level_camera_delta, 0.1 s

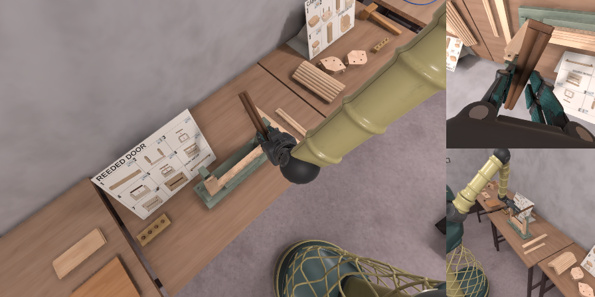R 128 627 303, -13 74 66, -89 20 -41, 31. Base. Camera 952, -3 92 39, 100 3 0

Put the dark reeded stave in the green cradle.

R494503499510470489469 B500500500
